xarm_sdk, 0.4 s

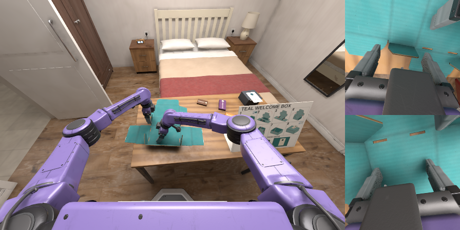R 507 89 19, 2 38 -93, 100 -4 0, 94. L 619 154 66, 1 -5 -100, -100 4 -1, 89. Base. Head 0 52. Camera 122 -2 716, 62 0 -79, 0 -100 0
right.set_servo_cartesian([507.3, 88.6, 19.1, 179.9, -22.2, 87.7])
right.set_gripper_position(849)
left.set_servo_cartesian([619.5, 153.7, 65.7, -179.4, -3.1, -92.6])
left.set_gripper_position(806)
base.move(0.0, 0.0, 0.0)
head.move(-0.1, 52.0)

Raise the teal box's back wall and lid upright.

right.set_servo_cartesian([506.3, 90.1, 7.2, 180.0, -22.0, 87.6])
right.set_gripper_position(850)
left.set_servo_cartesian([600.1, 160.9, 54.6, -183.7, -4.0, -92.3])
left.set_gripper_position(850)
base.move(-0.1, 0.0, 0.0)
head.move(0.0, 52.0)
